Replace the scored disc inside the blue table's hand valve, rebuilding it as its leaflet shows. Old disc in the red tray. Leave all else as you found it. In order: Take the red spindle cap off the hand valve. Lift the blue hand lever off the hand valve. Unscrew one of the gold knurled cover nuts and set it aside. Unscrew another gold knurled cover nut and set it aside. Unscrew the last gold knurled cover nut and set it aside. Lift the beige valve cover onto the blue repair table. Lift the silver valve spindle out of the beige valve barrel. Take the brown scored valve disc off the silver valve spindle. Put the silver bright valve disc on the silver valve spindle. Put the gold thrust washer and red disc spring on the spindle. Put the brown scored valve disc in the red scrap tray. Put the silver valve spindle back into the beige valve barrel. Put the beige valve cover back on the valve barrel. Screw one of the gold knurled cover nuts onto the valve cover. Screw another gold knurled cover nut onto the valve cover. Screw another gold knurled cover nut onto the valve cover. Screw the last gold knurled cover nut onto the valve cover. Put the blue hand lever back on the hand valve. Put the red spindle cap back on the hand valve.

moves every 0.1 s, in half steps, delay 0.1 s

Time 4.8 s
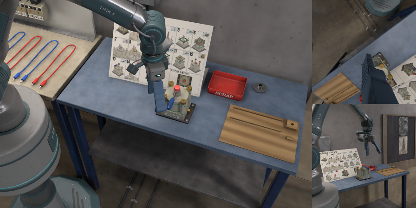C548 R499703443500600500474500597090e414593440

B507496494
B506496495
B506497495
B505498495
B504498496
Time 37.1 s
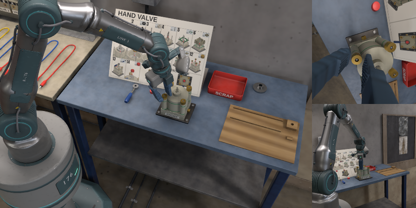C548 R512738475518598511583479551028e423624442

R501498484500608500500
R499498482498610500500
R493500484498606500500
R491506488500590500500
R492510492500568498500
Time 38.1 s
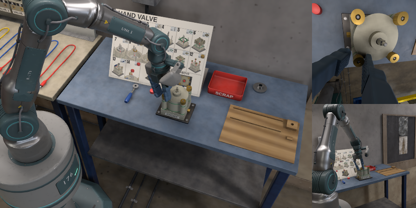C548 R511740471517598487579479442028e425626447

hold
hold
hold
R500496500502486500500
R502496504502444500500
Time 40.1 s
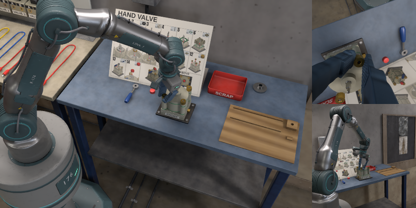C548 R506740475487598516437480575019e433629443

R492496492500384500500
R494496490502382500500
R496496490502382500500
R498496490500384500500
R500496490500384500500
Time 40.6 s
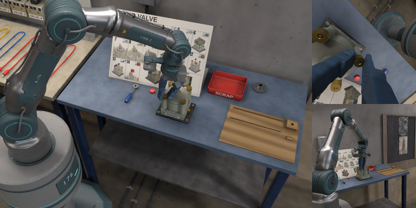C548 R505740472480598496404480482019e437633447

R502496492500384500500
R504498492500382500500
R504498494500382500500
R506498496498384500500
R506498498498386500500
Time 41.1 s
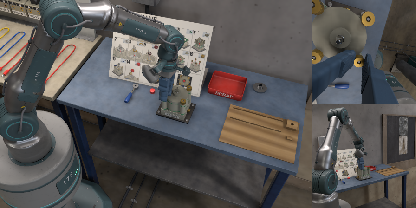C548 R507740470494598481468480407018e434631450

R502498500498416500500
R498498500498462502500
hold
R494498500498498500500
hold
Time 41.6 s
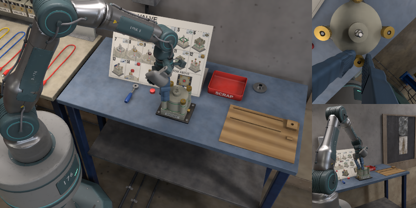C548 R509740470503598480514480403018e430629450

R494498500500500500510
hold
hold
hold
R496500500498502500500
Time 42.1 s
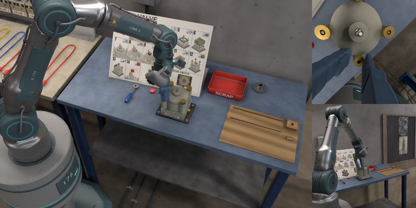C548 R509739470503598480515480403028e430629450

R496494498498512500500
R494488494500528500500
R490488494500560500500
R486492497500592500500
R484496503500612500500
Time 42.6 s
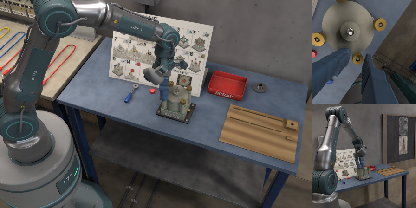C548 R507738470497598480485480403028e431629450

R484498507500616500500
R484498509500616500500
R487496513500616500500
R493496514502618500500
R495498514502618502500
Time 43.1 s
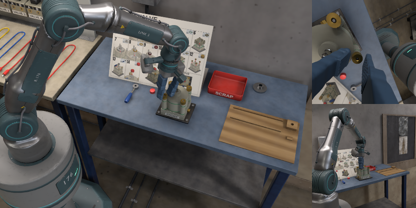C548 R504738472481598492408480466028e436632448

R497498514502616502500
R501496514500616500500
R505496514500616498500
R507496512500616500500
R508498508502616500500
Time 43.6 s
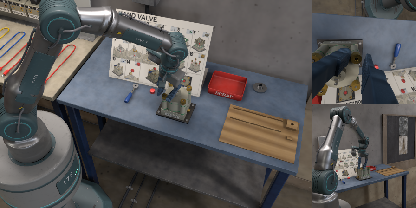C548 R505738476484598513426480564028e434630444

R512498505502616498500
R512496503500618498500
R512496501500618500500
R512496497500616500500
R514496493500616498500
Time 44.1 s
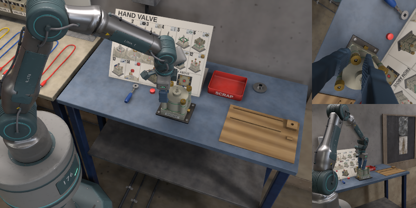C548 R509738477504598520520479596028e428626442

R512498489500614498500
R507498488500610500500
R505496486498608500500
R503496486498608500500
R501498486498608498500
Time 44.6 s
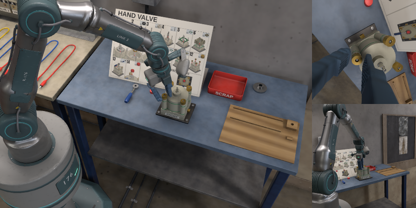C548 R512738475519598507592479534028e423624443

R497498484500610498500
R495500484500606500500
R491506488500590500500
R492510492498568500500
R494506496498536500500
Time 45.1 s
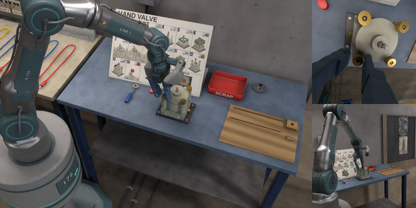C548 R511739471518598490584479450028e424625446

R496500498500512500500
hold
hold
R496498500500500500471
hold
R498498498
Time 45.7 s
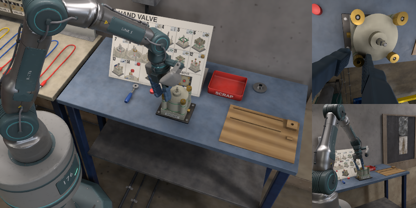C548 R511740471517598488578479442028e425626447

hold
hold
hold
R500498500500486500500
R500498504500442500500
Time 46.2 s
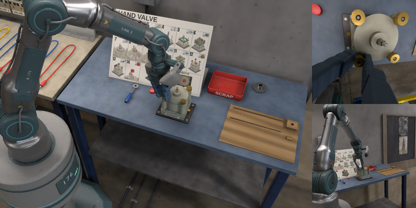C548 R511740471517598488578479442019e425626447

R502498508500404500500
R500498510500392500500
R498498510500392498500
R496498510500394498500
R494498510500394498500
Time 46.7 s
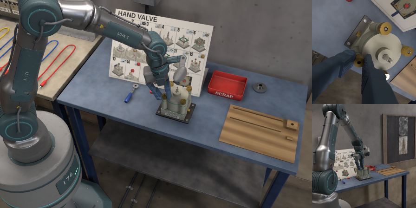C548 R511740473520598503597480512019e423624444

R492498508502392498500
R490498508502390498500
R490498506500388498500
R488498507500386498500
R488496505502384498500
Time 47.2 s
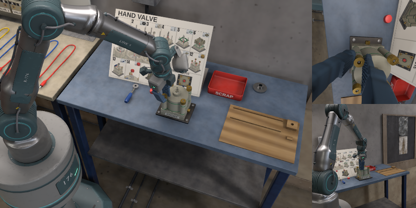C548 R509740476509598518544480588019e426625441

R488496503502382500500
R488496499502382500500
R488496497502384500500
R490496494502384500500
R492496492502384500500
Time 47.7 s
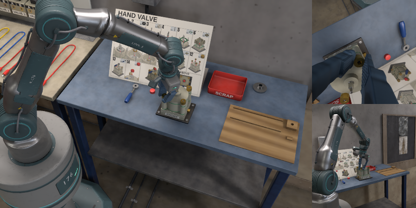C548 R506740475488598517446480581019e433629443

R494496492502382500500
R496496490502382500500
R498496490500384500500
R500496490500384500500
R502496490500382500500
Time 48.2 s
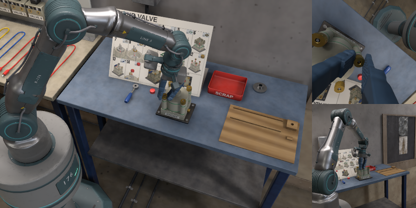C548 R505740473480598498402479493019e437633447

R504496492500382500500
R506496494500384500500
R508496496500384500500
R508498498500384500500
R510498500500384500500
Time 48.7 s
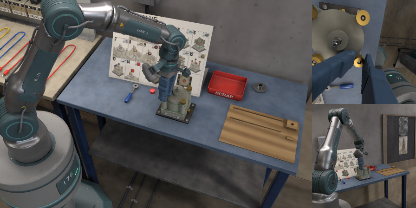C548 R507740470491598481458479411019e434632450

R506498500500416500500
R502498500500462500500
R498498500
hold
R498498500500500500510
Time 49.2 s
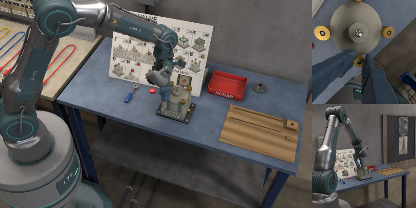C548 R509740470503598480515480403019e430629450

hold
hold
hold
R496498500
R494494498498512498500
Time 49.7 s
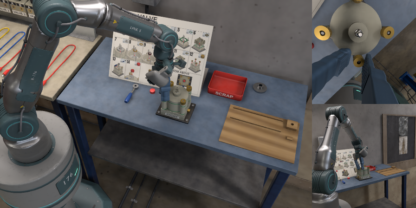C548 R509739470503598480515480403028e430629450

R492486496498528498500
R490484496500560500500
R486490497500594500500
R484498501500614500500
R482498507500618500500
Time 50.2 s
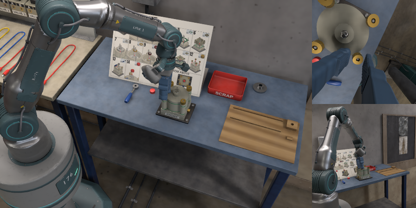C548 R507738470493598480465479409029e432630450

R484496511500618500500
R489496513502618500500
R493496512502618500500
R493496512502618502500
R497496516502618502500
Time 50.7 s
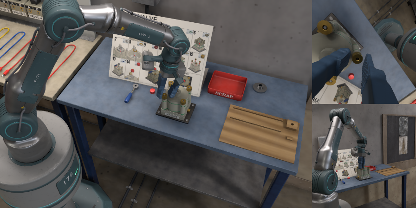C548 R504738473480598497403480488029e436632447

R501498516500618500500
R505498514500618500500
R508496510500620500500
R510496508500620498500
R512496507500618498500
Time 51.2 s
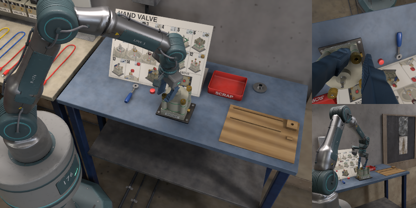C548 R506738476488598517444479580029e433629443

R512496503500618498500
R514496499502618498500
R512498495500618498500
R512496491500616500500
R510496490500612500500
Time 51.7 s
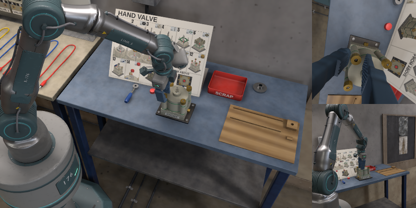C548 R510737477509598518544479587029e426625441

R509496488500610498500
R505500488500602498500
R499508488500586500500
R496512490498560500500
R496506494498530500500
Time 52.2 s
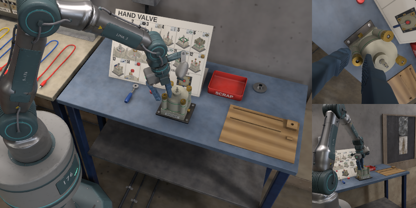C548 R512739474520598505595479521029e422624443

hold
R498496498
hold
R498498500500498500471
hold
hold
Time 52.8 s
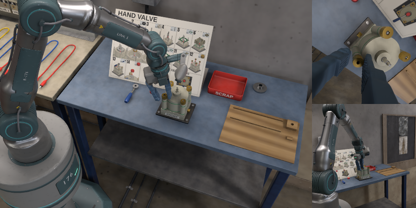C548 R511739474520598503597479515029e423624444

hold
hold
hold
R500496500500482498500
R498496504500440498500
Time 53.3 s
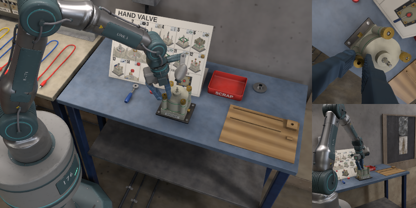C548 R511739474520598503597480515019e423624444

R496496508502406500500
R494496508502394500500
R492496508500392498500
R492494506500388496500
R490494506502382498500
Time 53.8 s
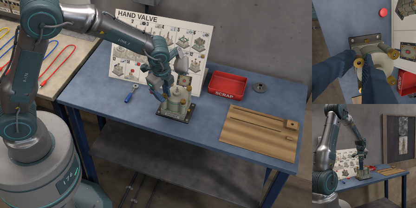C548 R510739475512598516560480577019e425625442

R490494504502380498500
R490494502502380498500
R490494500502382498500
R492494498502382498500
R492494496504380498500
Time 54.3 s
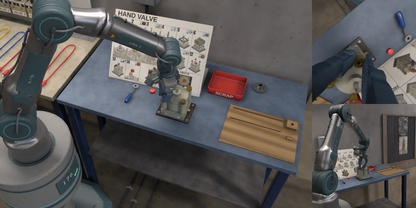C548 R507739475492598518462480590019e432629442

R494494494504380500500
R496494494502380500500
R496494492500380500500
R498496492500380500500
R500496492502380500500
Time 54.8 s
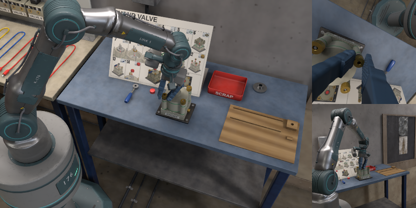C548 R505739473480598502403480510018e437632446

R502496492502380500500
R504496492500382500500
R506496494500382500500
R508496496500380500500
R508496498500380500500
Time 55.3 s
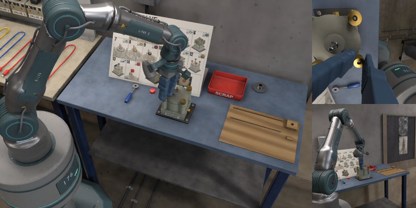C548 R507739470488598483445479419018e435632450

R508494498500388498500
R504490500500428498500
R500486500
R498484498500496500500
R496480498
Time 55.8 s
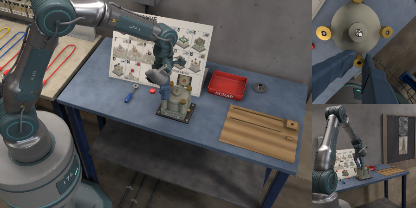C548 R509738470504598479514479403018e430629450

R496474498
R498466498500506500500
R502450498500536500500
R510442498500572500500
R532452496500596502500
